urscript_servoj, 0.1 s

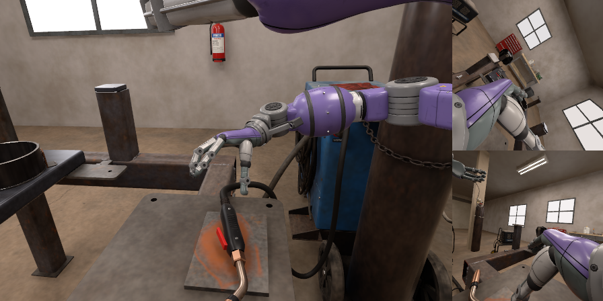R joints 107 78 -78 80 -12 48 119, 588 -331 156, 17 70 -69, 78 33 53, 95, tips 14 -7 124, 21 105 124, 4 100 126, -12 100 121. L joints 113 20 -39 129 31 -82 142, 526 -62 462, 34 -94 4, -93 -33 15, 96, tips 15 12 123, 21 -106 124, 4 -106 125, -13 -107 122. Torso joints 210. Camera 519 119 410, 12 -91 -39, -99 -12 -2
servoj([1.8760, 1.3554, -1.3605, 1.3930, -0.2181, 0.8423, 2.0775]) # right
rq_move(3) # right
set_thumb([0.014, -0.007, 0.124]) # right
set_index([0.021, 0.105, 0.124]) # right
set_middle([0.004, 0.100, 0.126]) # right
set_ring([-0.012, 0.100, 0.121]) # right
servoj([1.9729, 0.3490, -0.6761, 2.2489, 0.5443, -1.4367, 2.4856]) # left
rq_move(0) # left
set_thumb([0.015, 0.012, 0.123]) # left
set_index([0.021, -0.106, 0.124]) # left
set_middle([0.004, -0.106, 0.125]) # left
set_ring([-0.013, -0.107, 0.122]) # left
set_torso([0.210])

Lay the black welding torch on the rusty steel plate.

servoj([1.8652, 1.3474, -1.3500, 1.3793, -0.1879, 0.8525, 2.0554]) # right
set_thumb([0.015, -0.007, 0.124]) # right
